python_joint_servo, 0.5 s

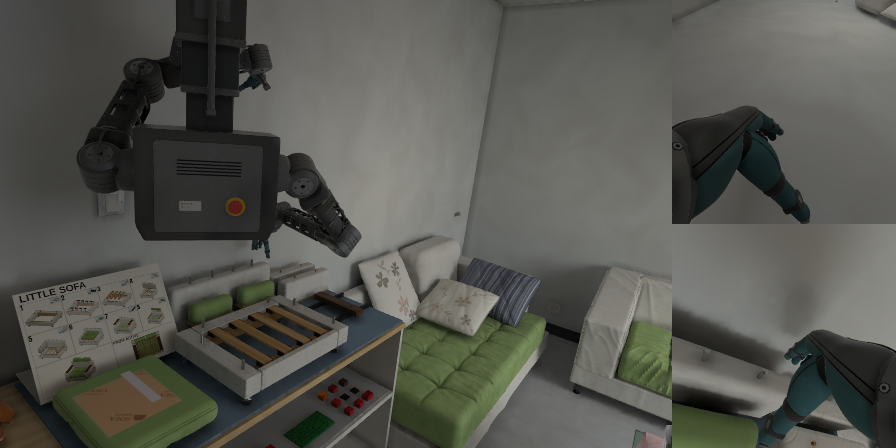R joints 24 40 -33 97 39 -59 11, 578 -235 271, -1 1 -100, 94 34 0, 96, tips 15 -12 123, 21 106 124, 4 106 125, -13 107 122. L joints 133 -8 -84 68 57 -89 20, 530 -138 912, 67 51 -54, -71 65 -27, 96, tips 15 12 123, 21 -106 124, 4 -106 125, -13 -107 122. Torso joints 585. Base. Camera -1159 39 864, 92 -31 -25, -30 -95 9
right.servo_j([0.418, 0.694, -0.581, 1.690, 0.689, -1.037, 0.196])
right.gripper.move(0.096)
right.move_thumb(0.015, -0.012, 0.123)
right.move_index(0.021, 0.106, 0.124)
right.move_middle(0.004, 0.106, 0.125)
right.move_ring(-0.013, 0.107, 0.122)
left.servo_j([2.326, -0.146, -1.462, 1.182, 1.001, -1.550, 0.341])
left.gripper.move(0.096)
left.move_thumb(0.015, 0.012, 0.123)
left.move_index(0.021, -0.106, 0.124)
left.move_middle(0.004, -0.106, 0.125)
left.move_ring(-0.013, -0.107, 0.122)
torso.move(0.585)
base.move(0.000, 0.000, 0.000)

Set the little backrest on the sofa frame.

right.servo_j([0.420, 0.693, -0.582, 1.687, 0.688, -1.037, 0.195])
left.servo_j([2.326, -0.147, -1.462, 1.179, 1.000, -1.548, 0.341])
base.move(-0.075, 0.112, -0.001)
